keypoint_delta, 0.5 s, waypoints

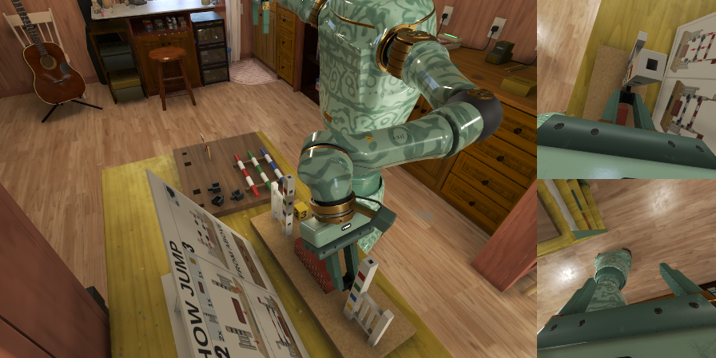R -31 273 1147, 0 100 0, -32 0 95, 110. L 127 455 272, 21 91 -36, -87 0 -50, 23. Base. Camera 559, 0 65 76, 100 1 0

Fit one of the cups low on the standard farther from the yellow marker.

R500500500 L508499487517502515477502492 B500500500
